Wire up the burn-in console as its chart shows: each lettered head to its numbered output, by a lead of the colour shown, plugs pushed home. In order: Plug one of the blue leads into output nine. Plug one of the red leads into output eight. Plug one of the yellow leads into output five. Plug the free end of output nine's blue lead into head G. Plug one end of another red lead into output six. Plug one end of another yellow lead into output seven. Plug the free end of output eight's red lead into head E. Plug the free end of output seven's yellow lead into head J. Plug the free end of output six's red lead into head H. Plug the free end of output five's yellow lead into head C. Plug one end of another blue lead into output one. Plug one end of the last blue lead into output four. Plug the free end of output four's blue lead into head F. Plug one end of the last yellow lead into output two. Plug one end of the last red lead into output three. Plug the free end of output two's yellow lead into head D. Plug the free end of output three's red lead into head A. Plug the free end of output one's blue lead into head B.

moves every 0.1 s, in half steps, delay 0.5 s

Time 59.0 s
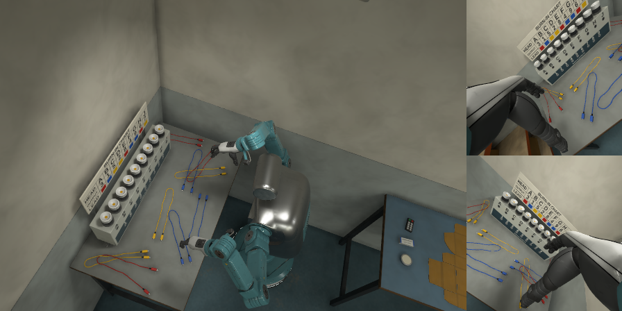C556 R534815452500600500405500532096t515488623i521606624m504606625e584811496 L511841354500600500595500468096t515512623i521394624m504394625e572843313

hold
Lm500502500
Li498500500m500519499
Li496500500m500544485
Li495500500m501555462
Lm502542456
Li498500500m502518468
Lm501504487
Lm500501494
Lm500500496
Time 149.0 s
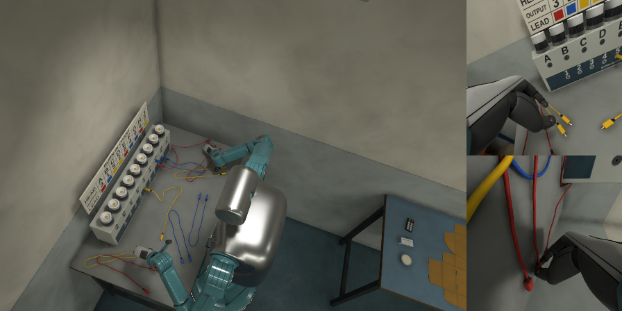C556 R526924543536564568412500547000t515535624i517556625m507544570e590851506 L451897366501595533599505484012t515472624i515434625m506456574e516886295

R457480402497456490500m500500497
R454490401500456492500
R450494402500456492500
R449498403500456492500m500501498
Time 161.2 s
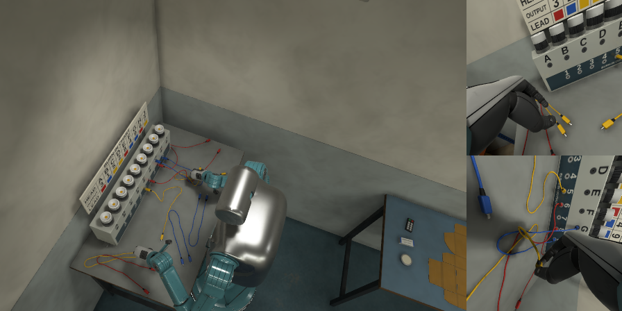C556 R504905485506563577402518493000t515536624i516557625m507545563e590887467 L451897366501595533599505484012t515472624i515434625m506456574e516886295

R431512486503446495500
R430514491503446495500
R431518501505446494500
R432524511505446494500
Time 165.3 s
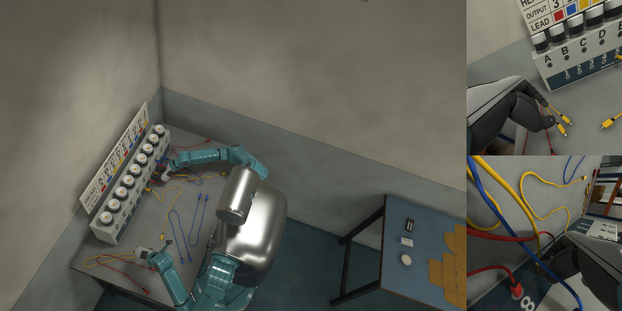C556 R448917483433560543473534410000t516537623i517558625m507545563e553867497 L451897366500594533599505484012t515472624i515434625m506456574e516886295

Rt500499499i500501499
Rt500498500i500502500
Rt499493500i499506500m500500502
R503496497t499493500i499507500m500498506
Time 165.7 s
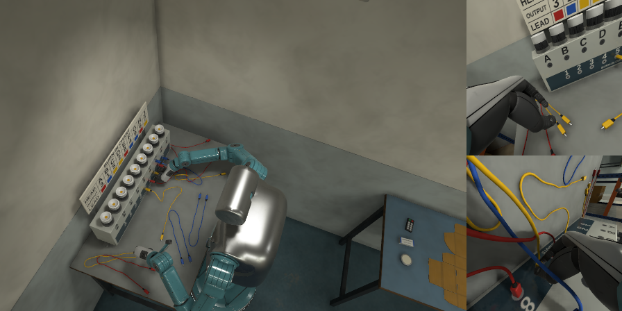C556 R448917483433560543473534410002t516535624i516560626m507545563e554867497 L451897366501594533599505484012t515472624i515434625m506456574e516886295

R515480489t499495500i499504500m500499504
R533462479500502500500m500499507
R551444467497514499500t500499501i500499500
R561434462496528499500m499500505
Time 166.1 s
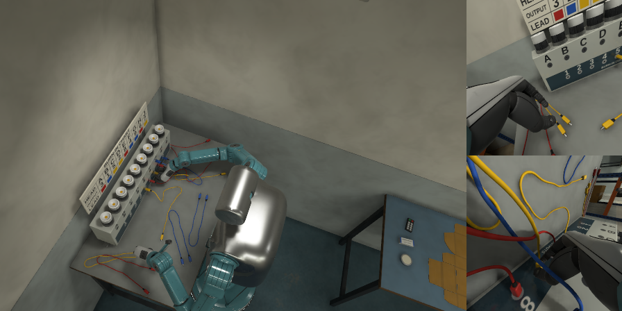C556 R448917483432560543473534410009t516531624i516564625m507545564e554867497 L451897366501594533599505484012t515472624i515434625m506456574e516886295

R570436463494540502500e549520489
R577446472493548504500m500500502e550530478
R584456493494552506500
R584464513495552506500m500500501
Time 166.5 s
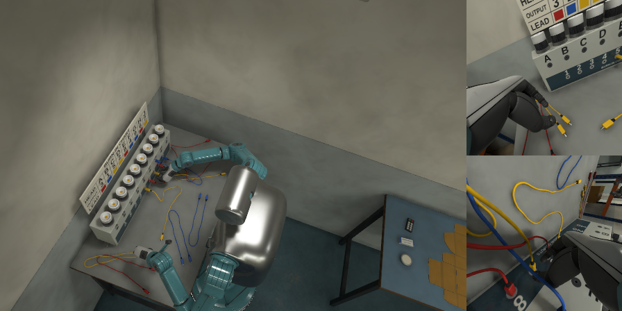C556 R456908478436561546467533411013t515527624i515567625m507543572e559866499 L451897366501594533599505484012t515472624i515434625m506456574e516886295

R579472538495552506500
R570476556495552506500
R562480571495552506500
R556484577495552506500
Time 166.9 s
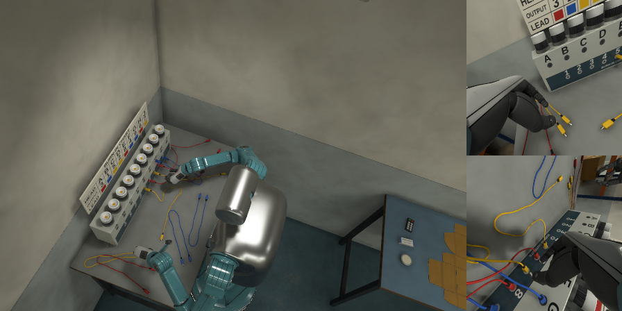C556 R471898474449561561442528423013t515527625i515567625m506543574e570871496 L451897366501594533599505484012t515472624i515434625m506456574e516886295

R549486583497552505500
R546488586498552507500
R541490590498552507500
R535492592500552506500
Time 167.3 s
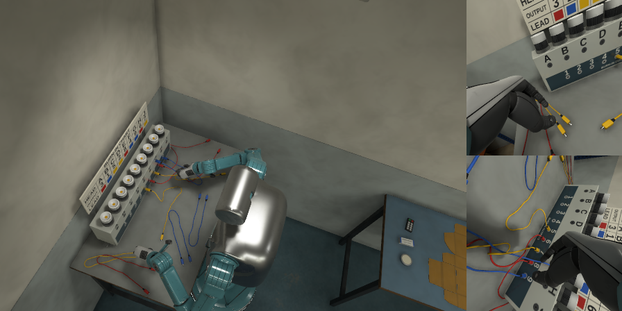C556 R486893485471562573417522448013t515527625i516567625m506543574e581870496 L451897366501594533599505484012t515472624i515434625m506456574e516886295

R529496593500552506500
R526498597502552508500
R522502598502552508500
R519508599502550508500
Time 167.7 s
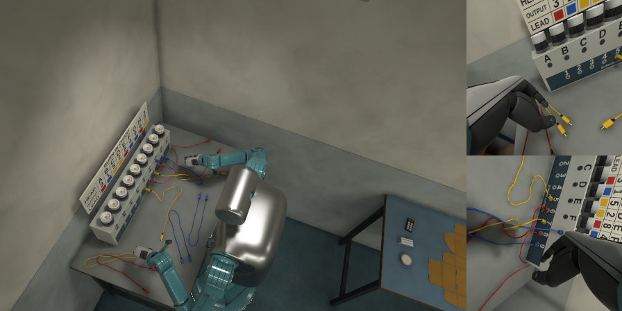C556 R498890506499564577402516486013t515527625i516567625m506543574e587868495 L451897366501594533599505484012t515472624i515434625m506456574e516886295

R514516598502550508500
R512526597504550507500
R509544587504550507500
R505560576506550506500
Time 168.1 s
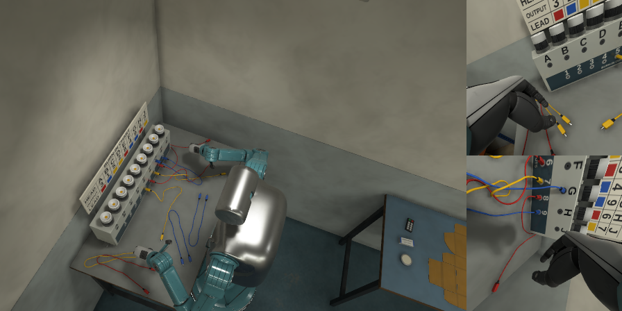C556 R504890526524564573403511523013t515527625i516567625m506543574e586870494 L451897366501594533599505484012t515472624i515434625m506456574e516886295

R503572558506548505500
R501576537506542505500
R502566520505530503500
R503548510503516503500
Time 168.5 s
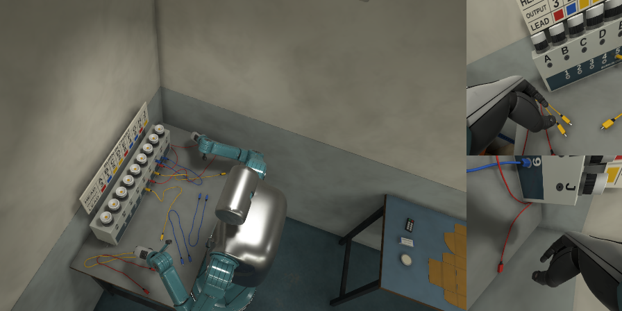C556 R508895543543564563415506553013t515527625i516567625m506543574e578874492 L451897366501595533599505484012t515472624i515434625m506456574e516886295

R502528506503506501500
R501514502
R500506500
hold
